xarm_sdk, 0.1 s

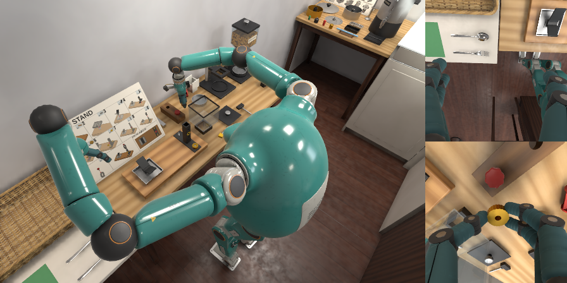R 564 -106 109, -7 -7 -99, 83 -56 -2, 20, tips 0 -18 145, 12 19 146, -12 19 146. L 333 494 380, 0 -1 -100, 0 -100 1, 126, tips 0 75 145, 12 -74 147, -12 -74 147. Base. Camera -196 552 1059, 40 -48 -79, -73 -68 4
right.set_servo_cartesian([564.1, -105.8, 109.0, -178.8, 5.9, 56.0])
right.set_gripper_position(133)
right.move_thumb(0.0, -18.0, 144.8)
right.move_index(11.5, 19.0, 146.1)
right.move_middle(-11.5, 18.6, 145.7)
left.set_servo_cartesian([332.6, 494.3, 380.0, 179.5, -0.2, 0.0])
left.set_gripper_position(850)
left.move_thumb(0.0, 75.1, 145.4)
left.move_index(11.5, -74.1, 146.5)
left.move_middle(-11.5, -74.1, 146.5)
base.move(0.0, 0.0, 0.0)

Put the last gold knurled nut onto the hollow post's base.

right.set_servo_cartesian([536.7, -52.1, 112.0, -178.8, 7.0, 45.5])
right.set_gripper_position(34)
right.move_thumb(0.0, 0.9, 136.8)
right.move_index(11.5, 3.4, 141.0)
right.move_middle(-11.5, 3.8, 139.9)
left.set_servo_cartesian([332.6, 494.3, 379.8, 179.4, -0.1, 0.0])
